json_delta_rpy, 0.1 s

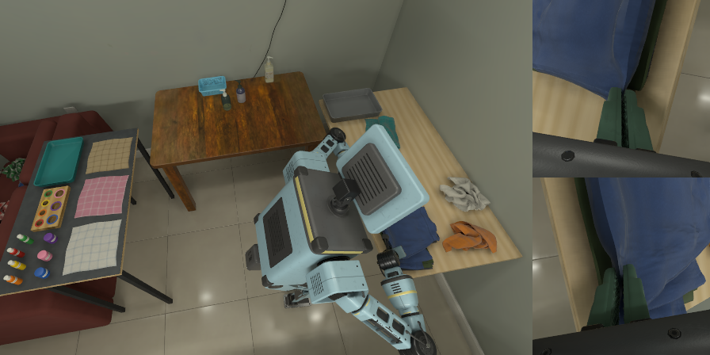R 424 -98 876, 54 36 -77, 81 4 58, 7. L 414 118 872, 55 -35 -76, -82 -4 -58, 3. Base. Camera -195 -453 2207, 5 55 -83, 99 -14 -4

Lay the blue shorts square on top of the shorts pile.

{"right": {"position": {"x": -0.7, "y": 0.1, "z": -0.5}, "rotation": {"roll": 0.1, "pitch": 0.4, "yaw": 0.0}, "grip": 0.05}, "left": {"position": {"x": -0.7, "y": -0.2, "z": -0.1}, "grip": 0.01}}
